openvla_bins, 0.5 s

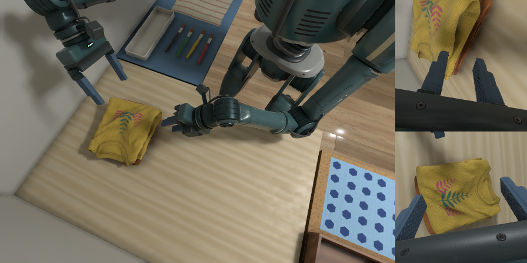R -224 -115 515, 31 70 64, -29 71 -64, 98. L -85 -17 621, -75 15 65, 65 38 66, 34. Base. Camera 684, 1 -38 -93

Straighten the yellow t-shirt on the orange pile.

141 115 125 127 136 116 234 134 111 132 127 127 124 78 128 128 128
